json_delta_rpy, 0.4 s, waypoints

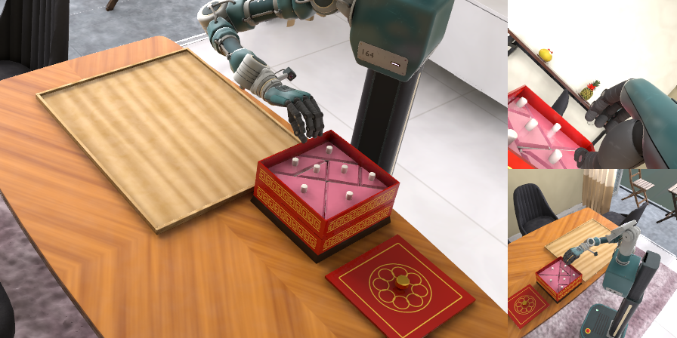R 400 -18 919, 34 68 -65, 11 65 75, 35, tips 15 22 124, 21 72 125, 4 72 125, -12 73 121, -27 74 109. Base. Camera 1622 486 1909, -68 -35 -65, -53 84 9

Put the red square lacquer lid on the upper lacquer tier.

{"arm": {"position": {"x": 63.2, "y": 139.8, "z": 2.3}, "rotation": {"roll": -18.8, "pitch": 9.6, "yaw": -1.6}, "grip": 0.47, "thumb": {"thumb_x": 0.0, "thumb_y": -5.6, "thumb_z": 0.0}, "index": {"index_x": 0.0, "index_y": 5.5, "index_z": 0.0}, "middle": {"middle_x": 0.0, "middle_y": 5.5, "middle_z": 0.0}, "ring": {"ring_x": 0.0, "ring_y": 5.4, "ring_z": 0.0}, "little": {"little_x": 0.0, "little_y": 5.6, "little_z": 0.0}}, "base": {"forward": 0.1, "left": 0.1, "turn_left": 0.0}}
